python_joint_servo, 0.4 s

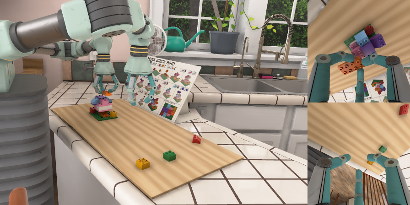R joints 112 34 -108 100 -103 98 -75, 499 -168 193, 0 0 -100, 29 -96 0, 47, tips 0 -31 146, 28 16 146, -28 16 147. L joints 76 41 -68 112 -142 130 120, 464 189 126, 1 -3 -100, -14 99 -3, 26, tips 0 17 128, 22 -7 132, -22 -8 132. Torso joints 350. Base. Camera 204 -989 442, 38 88 -28, 92 -39 5
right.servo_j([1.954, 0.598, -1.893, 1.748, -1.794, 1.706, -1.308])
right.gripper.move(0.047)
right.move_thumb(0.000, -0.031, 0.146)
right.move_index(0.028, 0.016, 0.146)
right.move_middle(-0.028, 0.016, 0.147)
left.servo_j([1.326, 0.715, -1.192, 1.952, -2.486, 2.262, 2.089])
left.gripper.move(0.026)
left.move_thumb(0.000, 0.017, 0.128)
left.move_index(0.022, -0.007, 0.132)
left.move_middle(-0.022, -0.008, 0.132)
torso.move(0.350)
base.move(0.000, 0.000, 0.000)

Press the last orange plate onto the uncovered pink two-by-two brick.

right.move_index(0.028, 0.016, 0.147)
right.move_middle(-0.027, 0.016, 0.147)
left.servo_j([1.288, 0.730, -1.179, 1.969, -2.498, 2.257, 2.146])
left.gripper.move(0.011)
left.move_thumb(0.000, 0.014, 0.127)
left.move_index(0.005, -0.003, 0.123)
left.move_middle(-0.006, -0.004, 0.123)
